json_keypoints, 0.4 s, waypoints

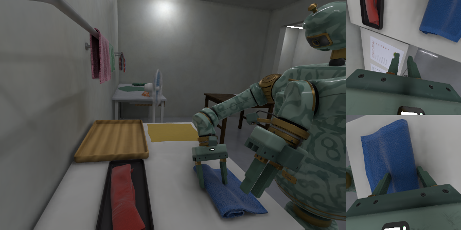R 426 -28 19, -5 46 -89, 100 1 -5, 72. L 447 171 147, 42 1 -91, -91 -1 -42, 22. Base. Camera 694 453 386, -23 -94 -26, -97 22 6
{"right": {"points": [432.0, -82.9, 126.0, 380.5, -28.4, 21.7, 471.9, -27.6, 17.1]}, "left": {"points": [396.4, 169.8, 255.7, 427.4, 171.0, 137.9, 465.7, 171.4, 155.5]}, "base": [0.0, 0.0, 0.000]}

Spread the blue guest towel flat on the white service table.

{"right": {"points": [431.2, -82.2, 125.8, 383.1, -27.7, 21.1, 468.6, -26.9, 17.3]}, "base": [0.1, 0.0, 0.000]}
